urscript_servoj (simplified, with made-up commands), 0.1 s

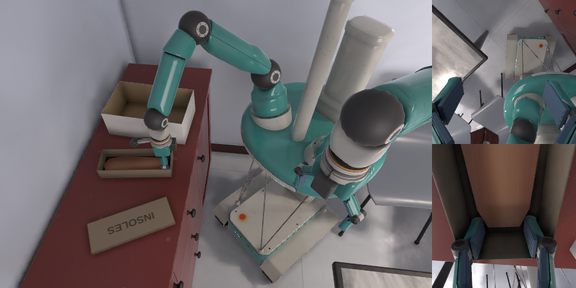R joints 2 38 104 -30 42 58, 497 -225 21, -1 1 -100, -61 -80 0, 51. L joints -8 11 66 -20 105 3, 428 291 403, 0 0 -100, 0 -100 0, 96. Torso joints 506. Camera 744 375 910, -39 -49 -78, -78 62 0
right: servoj([0.0406, 0.6682, 1.8095, -0.5247, 0.7323, 1.0178])
right: rq_move(120)
left: servoj([-0.1427, 0.1995, 1.1469, -0.3574, 1.8291, 0.0555])
left: rq_move(0)
set_torso([0.506])

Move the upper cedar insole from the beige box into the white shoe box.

right: servoj([0.0409, 0.6712, 1.8051, -0.5235, 0.7342, 1.0162])
right: rq_move(176)
left: servoj([-0.1427, 0.2009, 1.1452, -0.3574, 1.8295, 0.0554])
